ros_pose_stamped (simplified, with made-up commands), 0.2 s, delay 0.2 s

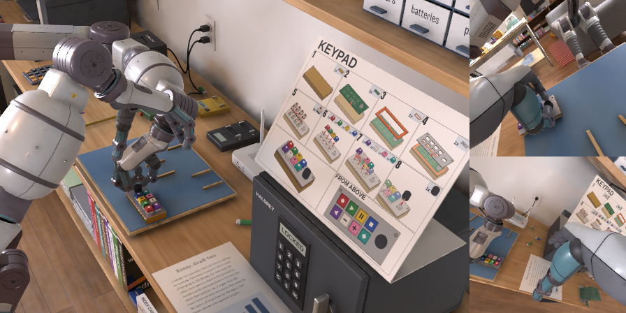R 498 -546 340, 0 0 -100, 100 0 0, 119, tips 21 -14 152, 30 130 154, 6 130 155. L 509 -318 59, 0 1 -100, 99 14 0, 6, tips 24 -38 133, 27 -73 135, 9 -56 79. Camera 243 -1536 1018, 34 75 -57, 92 -40 1
right_pose: {position: {x: 0.4977, y: -0.5457, z: 0.3396}, orientation: {x: -0.707, y: -0.707, z: 0.000, w: 0.000}}
right_gripper: {position: 0.1190}
right_thumb: {thumb_x: 0.0213, thumb_y: -0.0135, thumb_z: 0.1519}
right_index: {index_x: 0.0300, index_y: 0.1296, index_z: 0.1536}
right_middle: {middle_x: 0.0057, middle_y: 0.1302, middle_z: 0.1545}
left_pose: {position: {x: 0.5093, y: -0.3182, z: 0.0592}, orientation: {x: -0.656, y: -0.754, z: -0.005, w: 0.002}}
left_gripper: {position: 0.0060}
left_thumb: {thumb_x: 0.0241, thumb_y: -0.0378, thumb_z: 0.1332}
left_index: {index_x: 0.0269, index_y: -0.0728, index_z: 0.1350}
left_middle: {middle_x: 0.0089, middle_y: -0.0556, middle_z: 0.0788}

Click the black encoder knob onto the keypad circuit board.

right_pose: {position: {x: 0.4983, y: -0.5455, z: 0.3398}, orientation: {x: -0.707, y: -0.707, z: 0.000, w: 0.000}}
left_pose: {position: {x: 0.5131, y: -0.3204, z: 0.0662}, orientation: {x: -0.656, y: -0.755, z: -0.004, w: 0.002}}
left_gripper: {position: 0.0107}
left_thumb: {thumb_x: 0.0241, thumb_y: -0.0336, thumb_z: 0.1330}
left_index: {index_x: 0.0264, index_y: -0.0784, index_z: 0.1349}
left_middle: {middle_x: 0.0089, middle_y: -0.0551, middle_z: 0.0817}
